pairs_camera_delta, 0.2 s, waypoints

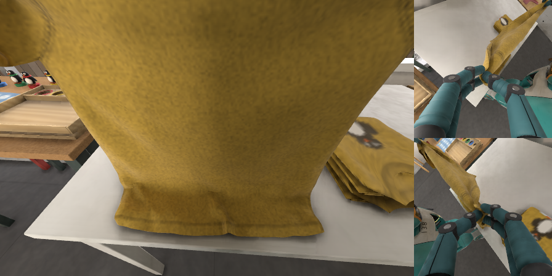R 222 -156 92, -63 39 68, 63 -25 73, 0, tips 0 -10 146, 12 3 147, -12 4 146. L -223 -175 106, 64 44 63, 55 31 -77, 0, tips 0 7 146, 12 -5 147, -12 -5 147. Base. Head 3 42. Camera 261, 0 -74 -67

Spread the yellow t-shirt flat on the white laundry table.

R: position x=+1 y=+0 z=+25 rotation rx=-0.6 ry=+2.2 rz=+0.6 thumb thumb_x=+0 thumb_y=+26 thumb_z=-15 index index_x=+0 index_y=-21 index_z=-12 middle middle_x=+0 middle_y=-19 middle_z=-10 | L: position x=+1 y=+1 z=+25 rotation rx=-0.5 ry=-2.0 rz=-0.4 grip=+1 thumb thumb_x=+0 thumb_y=-27 thumb_z=-16 index index_x=+0 index_y=+22 index_z=-12 middle middle_x=+0 middle_y=+21 middle_z=-11 | base forward=+0 left=+0 turn_left=+0.0
